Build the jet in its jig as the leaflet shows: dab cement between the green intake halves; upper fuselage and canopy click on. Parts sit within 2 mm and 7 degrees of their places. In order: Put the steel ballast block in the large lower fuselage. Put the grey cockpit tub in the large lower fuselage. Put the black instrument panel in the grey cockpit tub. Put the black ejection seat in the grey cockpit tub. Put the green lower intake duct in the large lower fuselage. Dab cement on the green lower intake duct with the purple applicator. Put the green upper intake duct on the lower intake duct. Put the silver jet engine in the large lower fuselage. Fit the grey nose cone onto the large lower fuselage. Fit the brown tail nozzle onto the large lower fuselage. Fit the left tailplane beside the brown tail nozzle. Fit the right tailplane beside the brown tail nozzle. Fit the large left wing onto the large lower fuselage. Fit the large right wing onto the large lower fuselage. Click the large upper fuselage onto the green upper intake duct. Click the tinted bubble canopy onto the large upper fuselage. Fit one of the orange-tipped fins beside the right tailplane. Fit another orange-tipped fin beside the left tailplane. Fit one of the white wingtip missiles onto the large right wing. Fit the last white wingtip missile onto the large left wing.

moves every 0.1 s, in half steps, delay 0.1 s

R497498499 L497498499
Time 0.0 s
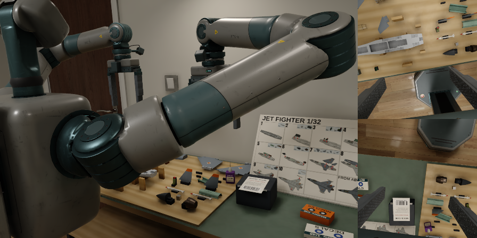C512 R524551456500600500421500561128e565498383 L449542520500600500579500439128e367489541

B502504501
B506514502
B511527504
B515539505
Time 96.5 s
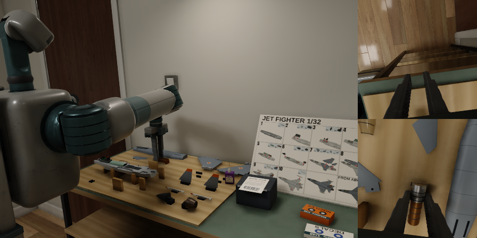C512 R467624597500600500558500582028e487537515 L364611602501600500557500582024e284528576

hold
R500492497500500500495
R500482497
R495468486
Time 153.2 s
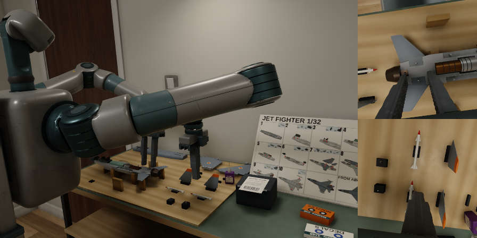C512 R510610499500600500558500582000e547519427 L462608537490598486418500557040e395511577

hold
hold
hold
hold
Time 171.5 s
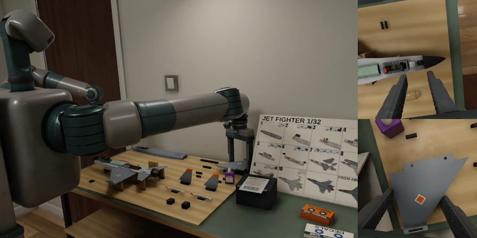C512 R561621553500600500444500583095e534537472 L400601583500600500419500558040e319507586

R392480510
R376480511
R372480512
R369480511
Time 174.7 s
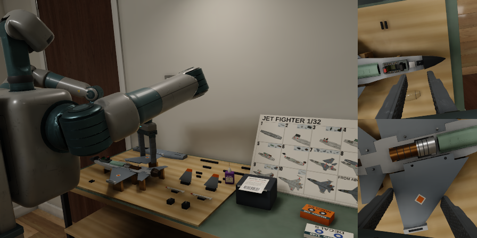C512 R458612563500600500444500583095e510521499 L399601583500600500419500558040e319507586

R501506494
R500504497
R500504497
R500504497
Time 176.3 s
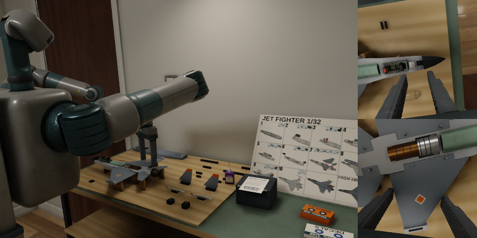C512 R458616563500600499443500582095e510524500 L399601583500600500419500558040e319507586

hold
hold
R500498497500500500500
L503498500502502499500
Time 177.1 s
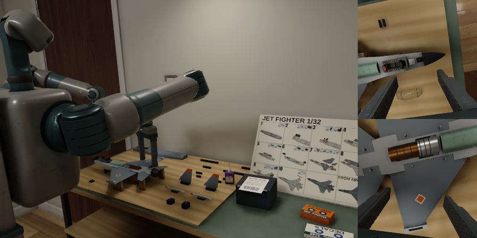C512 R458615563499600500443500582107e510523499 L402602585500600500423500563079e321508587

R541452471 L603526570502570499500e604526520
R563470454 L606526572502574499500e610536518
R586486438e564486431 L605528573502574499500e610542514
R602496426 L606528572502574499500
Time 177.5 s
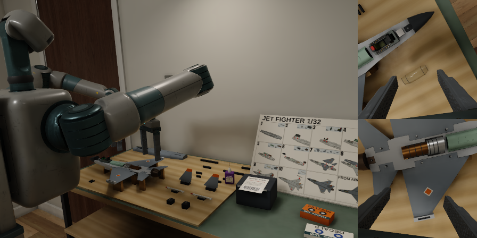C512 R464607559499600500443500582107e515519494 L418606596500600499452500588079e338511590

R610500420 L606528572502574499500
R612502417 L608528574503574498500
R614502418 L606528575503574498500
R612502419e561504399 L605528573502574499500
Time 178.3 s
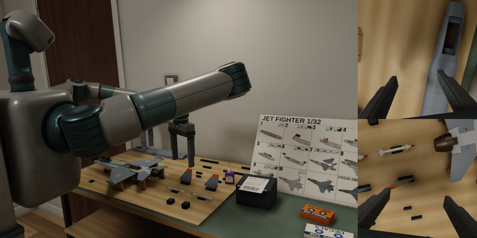C512 R500608534499600500443500582107e538518461 L454616622500600499535501594079e378530588

R541524469 L547512533504536499500
R520516483 L523506518
hold
L497498502
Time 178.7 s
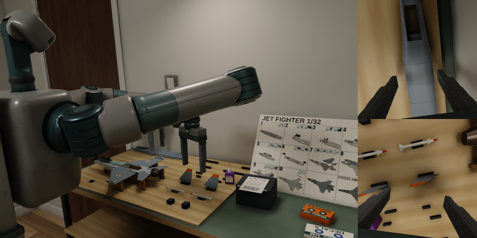C512 R509612528499600500443500582107e542521452 L464619629500600500557500582079e393538582

R497496500502500499500
hold
hold
hold
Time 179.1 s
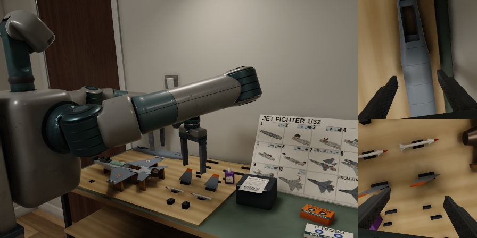C512 R509612528500600500443500582107e542522452 L464619629500600501557499582079e394538581

hold
hold
R496498501 L493498497
hold
R496498501
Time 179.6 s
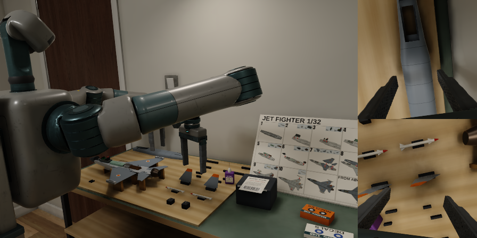C512 R509612528500600500443500582107e542521452 L464619629500600501557499582079e394538582

hold
hold
L496510498
L497522500497502500500
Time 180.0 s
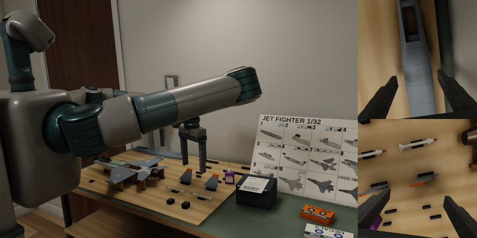C512 R509612528500600500443500582107e542521452 L464619629500600501557499582079e393538582

L497530500
R497498500 L499530498
L499524498
L496520498
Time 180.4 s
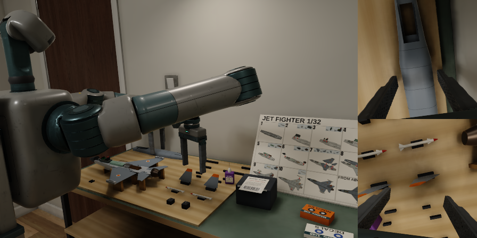C512 R509612528500600500443500582107e542522452 L464624629500600499558501581079e395541581

L496512498
hold
hold
hold
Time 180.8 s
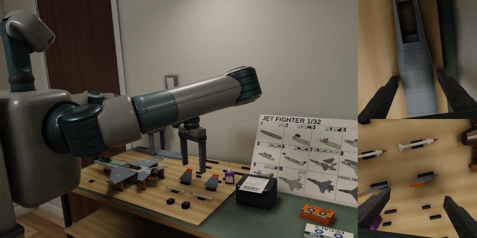C512 R509612528500600500443500582107e542521452 L464627629500600499558500581079e395543581

hold
hold
L496498498502500499494
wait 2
L496496498500500500494
hold
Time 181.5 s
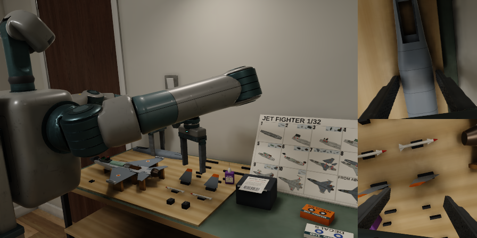C512 R509612528500600500443500582107e542521452 L464627630501600500558500581073e395543581

L498498497500500500494
hold
L498498497500500500494
hold
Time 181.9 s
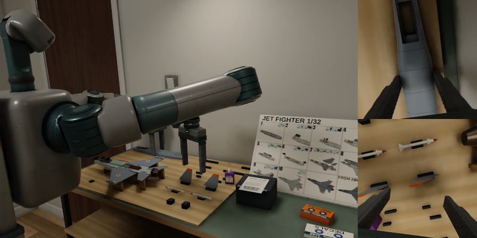C512 R509612528500600500443500582107e542521452 L464627630500600500558500581064e395543581

hold
L496492498
L495480496
L490466485
L483454465
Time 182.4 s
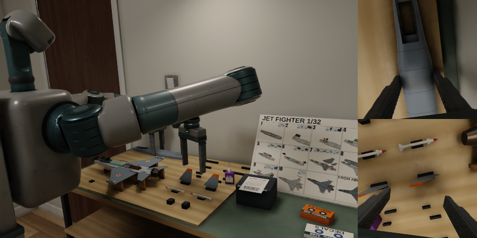C512 R509612528500600500443500582107e542522452 L464626629500600500558500581064e395542581

L472452439e437442529
L460450415
L452452397
L447452383497498500500
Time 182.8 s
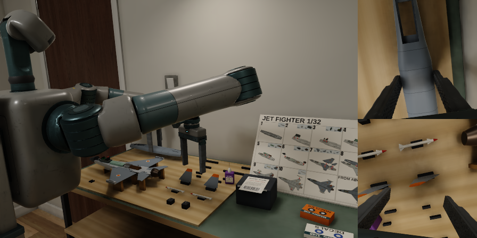C512 R509612528500600500443500582107e542521452 L461619621500600501558499581064e384532586

L446454377
L445458372
L444464371
L443470369e453462503
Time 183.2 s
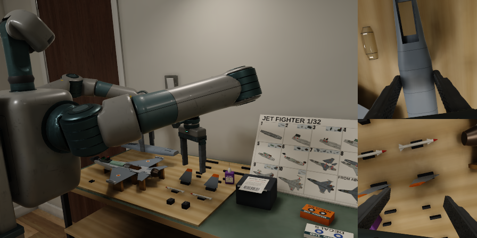C512 R509612528500600500443500582107e542521452 L452611602501600501557499582064e370522589

L443472369e458460500
L443474369e464462498
L445478375e473468497
L453480391e483476497
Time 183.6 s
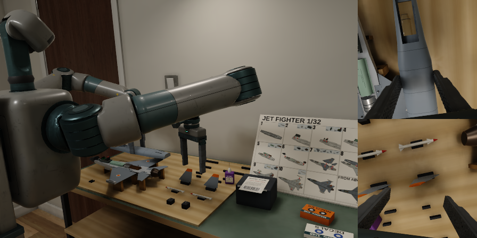C512 R509612528500600500443500582107e542521452 L443607580501600501557499582064e361514590

L463484416e492482496
L479490449
hold
hold
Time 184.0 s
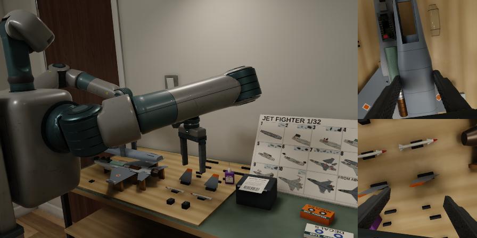C512 R509612528500600500443500582107e542522452 L436604565501600500557499582064e358510589

hold
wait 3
L500498497
hold
hold
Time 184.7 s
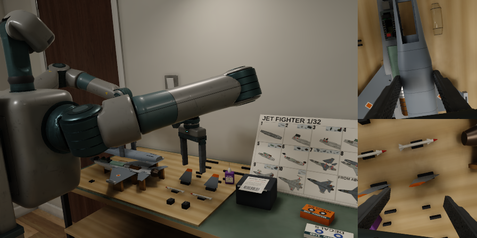C512 R509612528500600500443500582107e542522452 L436604564500600500557500582064e359510589

hold
L490498485
L478498472
L470498460501500502500
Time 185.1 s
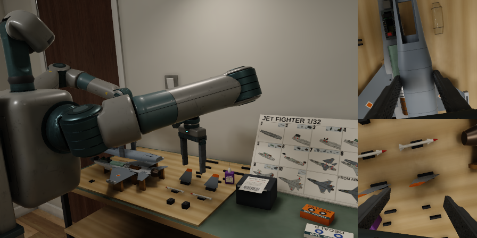C512 R509612528500600500443500582107e542522452 L436604563500600500557500582064e359510589

L466500458502500503500
L470504465
L480508475
L488510486
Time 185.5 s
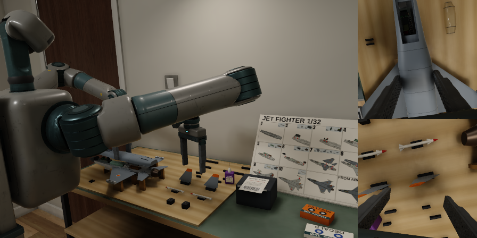C512 R509612528500600500443500582107e542522452 L431605557499600501557500582064e358509589

L494512492
L498512497
L499512498
L500510497
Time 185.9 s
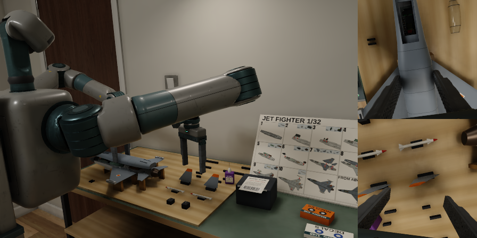C512 R509612528500600500443500582107e542522452 L430607556499600501557500582064e358510589

L500510497
L502508496
L500508497500500497500
L500508497
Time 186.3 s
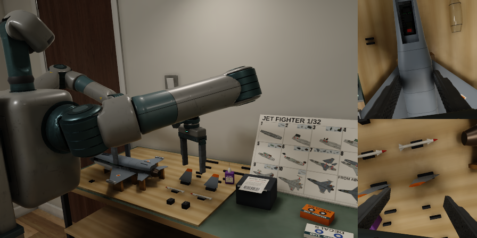C512 R509612528500600500443500582107e542522452 L430609555499600501557500582064e359511589

L499508498498500497500
L499508498
L499508498e501504502
L499506498499500498500
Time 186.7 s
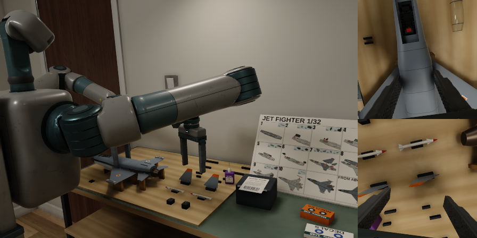C512 R509612528500600500443500582107e542522452 L430611555500600500557500582064e358513590

L499504498
L499504498
L497504500
L497504500
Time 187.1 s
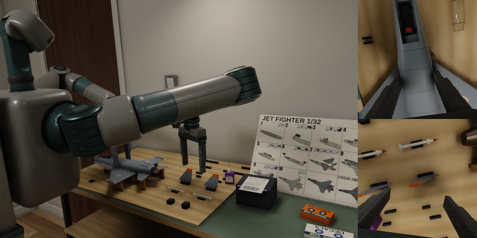C512 R509612528500600500443500582107e542521452 L430612555501600499557500582064e358513590

L499504498
hold
hold
hold
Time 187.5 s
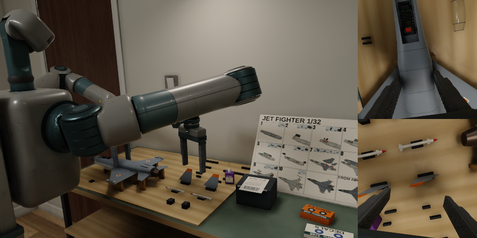C512 R509612528500600500443500582107e542521452 L430613555501600500558500582064e359513590

L499506498
L499512498
L499516498
L499520498
L497524500
L497528500
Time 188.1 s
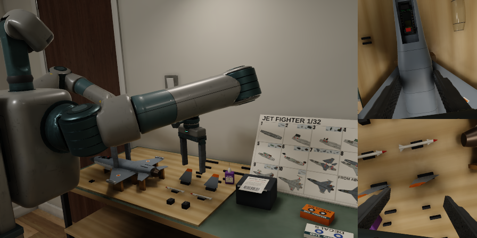C512 R509612528500600501443500582107e542521452 L430613555501600500558500582064e359514590

hold
hold
L499520498
L499512498
L499506498
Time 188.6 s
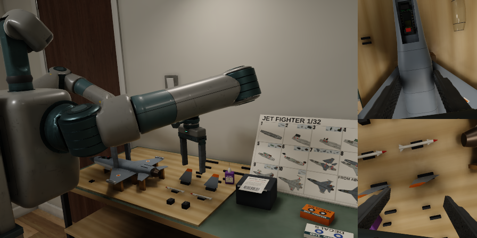C512 R509612528500600501443500582107e542522453 L430613555501600499558500582064e358514590

L499502498
L499500498
hold
hold
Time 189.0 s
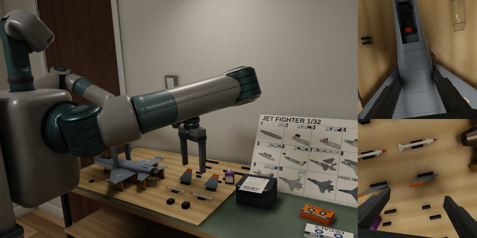C512 R509612528500600500443500582107e542522452 L430613555501600499558500582064e358514590

L499502498500500500512
hold
hold
hold
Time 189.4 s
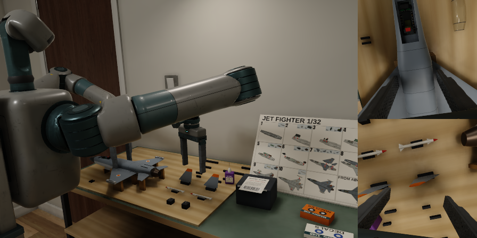C512 R509612528500600500443500582107e542521452 L430613555501600499558500582076e358514590

L496496498
L496486498
L499474498
L500458500
L501450502
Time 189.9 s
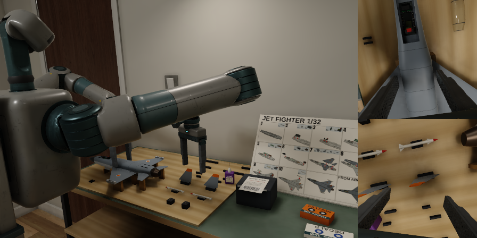C512 R509612528500600500443500582107e542521452 L430611555501600499557500582076e358513590

L500460500
hold
L499492498500498500500
hold
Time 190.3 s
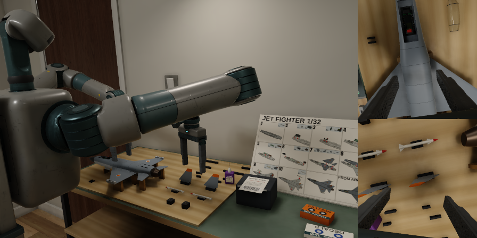C512 R509612528500600500443500582107e542521452 L430605555501600499557500582076e357510589

hold
hold
L493500525500500500466e487500502
L486502556
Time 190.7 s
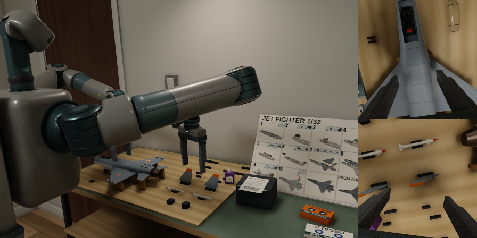C512 R509612528500600500443500582107e542521452 L430605556501600499557500582071e356510589

L477504592
L471504615
L468508625
L468514622503500500500
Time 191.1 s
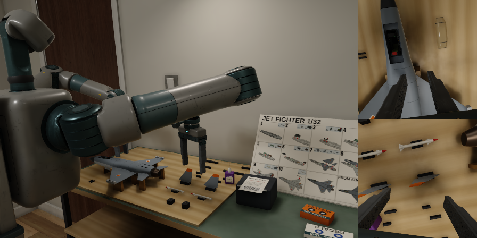C512 R509612528500600500443500582107e542521452 L427606571501600499557500582042e349511590

L472536607e473530507
L477558589
L482570569
L486568554
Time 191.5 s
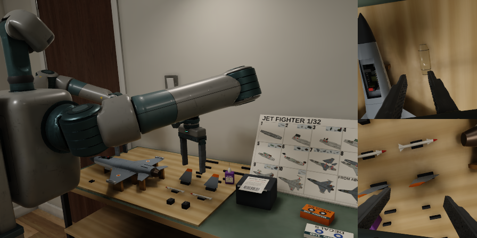C512 R509612528500600500443500582107e542521452 L423612589501600499557500582042e342517592

L489548532
hold
hold
hold
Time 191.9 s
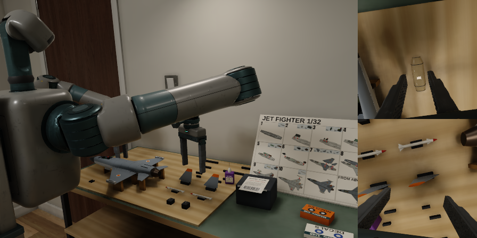C512 R509612528500600500443500582107e542521452 L421620595501600500557500582042e341522593

hold
hold
R499498498500500500460 L503512500
R499498498500500500460 L504524502501500502500
R499498498500500500460 L503530500
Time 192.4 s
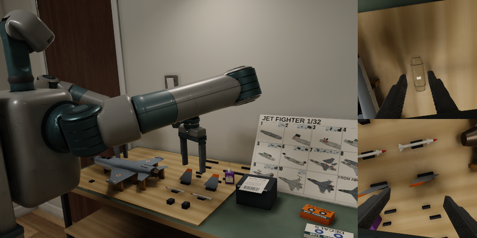C512 R509612528500600500443500582102e542521452 L421621595501600500557500582042e341523593

R499498498500500500460 L500524500
R499498498500500500468 L500514500500500500500
hold
hold
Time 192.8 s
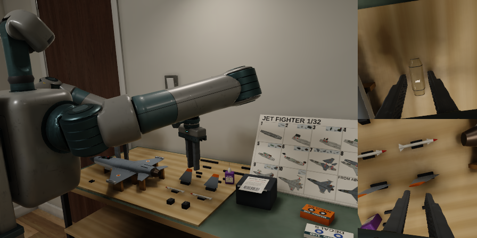C512 R509612528500600500443500582030e542521452 L422625595500600500557500582042e343525593

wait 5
R500500497
hold
hold
hold
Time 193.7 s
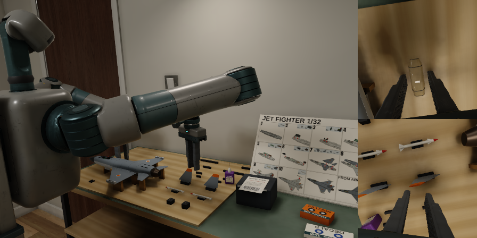C512 R509612528500600500443500582030e542522452 L422625595500600500557500582042e343525593

L499498498500500500497
L499498498500500500497
L499498498500500500497
hold
L499498498500500500497
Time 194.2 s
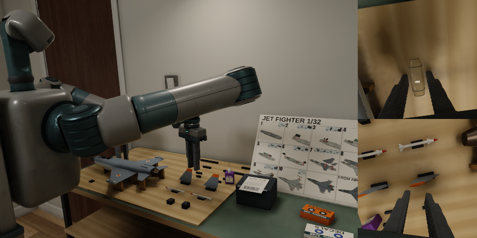C512 R509612528500600500443500582030e542522452 L422625595500600500557500582036e343525593

hold
L499498498500500500497
hold
L499498498500500500497
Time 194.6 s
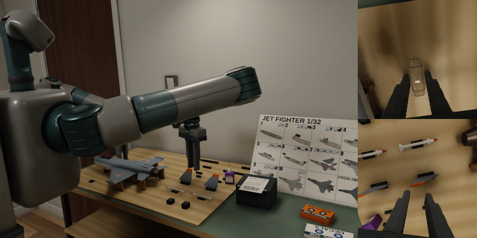C512 R509612528500600500443500582030e542522452 L422625595500600500557500582030e343525593

hold
L499498498500500500497
hold
R496494498 L499496498500500500497
R490482500501504502500 L498488497500500500497
R478468503502512503500 L495472493502500499497
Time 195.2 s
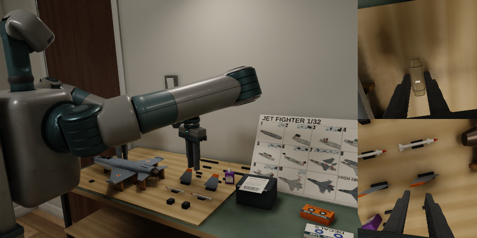C512 R509612528500600500443500582030e542522452 L422625595500600500557500582027e343525593

R452466509505526507500e492480513 L488448479502500499497
R427474514505540511500 L476426463500500500497
R400484521507556517500 L465410444500500500497e465444488
R385490527507566520500 L459402431500500500497
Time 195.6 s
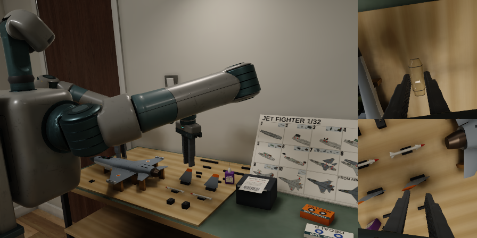C512 R502607529497600502454496589030e541519453 L420618593500600500557500582027e340521593

R374492529504572524500 L455404424500500500497
R370494530504574527500e480502548 L453414423498500501497
R369494528503574529500e480502545 L455444429498500501497
R369494528502572530500e479502547 L463476436498500501497
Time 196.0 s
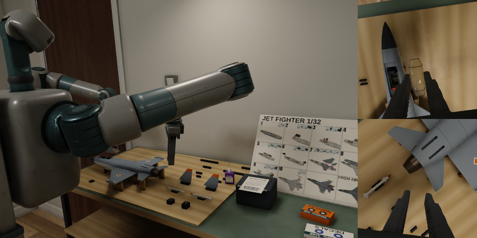C512 R482606534487599509493490599030e538518460 L413603581501600501557499582027e332512590

R369492528497572531500 L471512452498500501497
R374494529496570532500 L480534465500500503497
R389494526496562529500 L489532481498500501497
R411496519496550525500 L496518491498500501497
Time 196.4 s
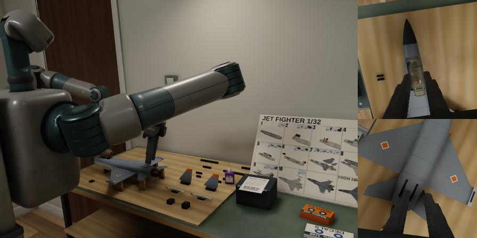C512 R460605540476596517536493593030e534518469 L408602572500600500557500582027e328511589

R444500510497532517500 L499504496500500500497
R472508502 L499500496
R492514499
R499514498
